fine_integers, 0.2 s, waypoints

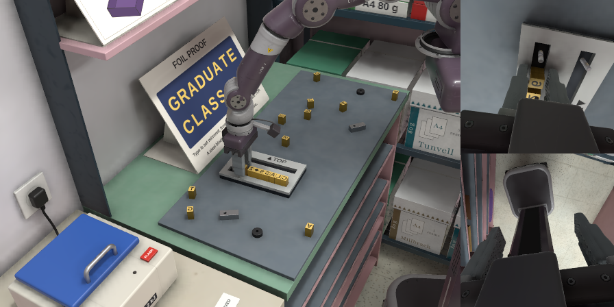R 236 -98 1153, 0 0 -100, 0 -100 0, 94. L -6 658 909, 0 0 -100, 93 -36 0, 26. Base. Camera -1059 507 1783, 78 13 -61, 12 -99 -7
23573,-9756,115287,31396,3,-14,9400,-575,65767,90861,-25898,-17752,-6,2614,0,0,0

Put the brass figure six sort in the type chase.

23578,-9735,115288,31407,2,-18,9400,-244,66458,90862,-25920,-17726,-16,2614,11,13,-12
